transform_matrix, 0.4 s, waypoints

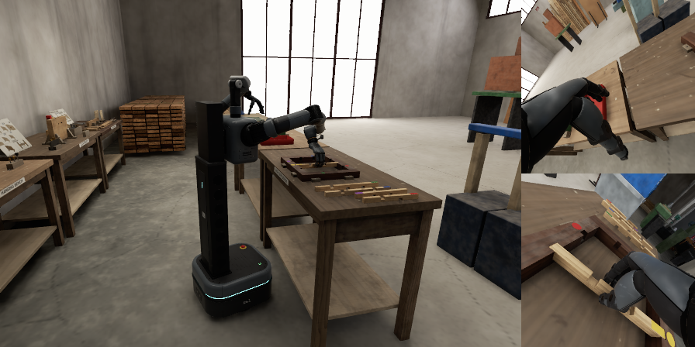R 532 -189 35, 2 -3 -100, -21 -98 2, 13, tips 17 31 124, 25 61 125, 6 60 125, -14 58 121. L 427 431 302, 0 0 -100, -100 0 0, 96, tips 17 13 122, 29 -106 123, 6 -107 125, -18 -107 121. Base. Camera -716 -1587 542, 48 82 -30, 86 -51 0
right matrix: 0.978 -0.209 0.016 0.532 -0.208 -0.978 -0.028 -0.189 0.021 0.025 -0.999 0.035; gripper: 0.013; thumb: 0.017 0.031 0.124; index: 0.025 0.061 0.125; middle: 0.006 0.060 0.125; ring: -0.014 0.058 0.121
left matrix: 0.000 -1.000 0.000 0.427 -1.000 0.000 0.000 0.431 0.000 0.000 -1.000 0.302; gripper: 0.096; thumb: 0.017 0.013 0.122; index: 0.029 -0.106 0.123; middle: 0.006 -0.107 0.125; ring: -0.018 -0.107 0.121
base: 0.000 0.000 0.000

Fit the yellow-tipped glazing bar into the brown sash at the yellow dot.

right matrix: 0.978 -0.208 0.015 0.532 -0.207 -0.978 -0.028 -0.188 0.021 0.024 -0.999 0.036; gripper: 0.016; thumb: 0.017 0.029 0.124; index: 0.025 0.062 0.125; middle: 0.006 0.061 0.125; ring: -0.014 0.059 0.121
